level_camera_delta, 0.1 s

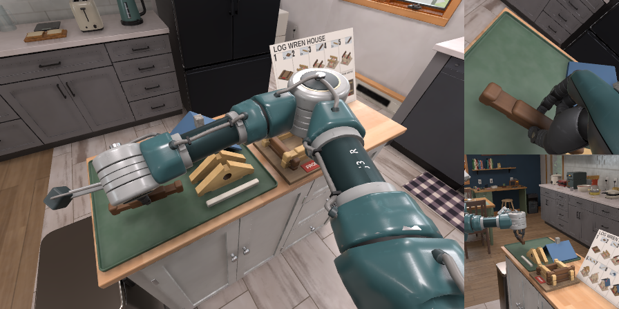R -206 430 275, -1 100 0, -41 0 91, 7, tips 15 32 124, 15 63 125, 7 44 64, -10 41 57, -22 41 52. Base. Head -18 46. Camera 1450, 0 73 69, 100 0 0

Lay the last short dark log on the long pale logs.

R542479526500517499493t501515495i502485495m500500499r500500500l500500499 B500500500 E500500
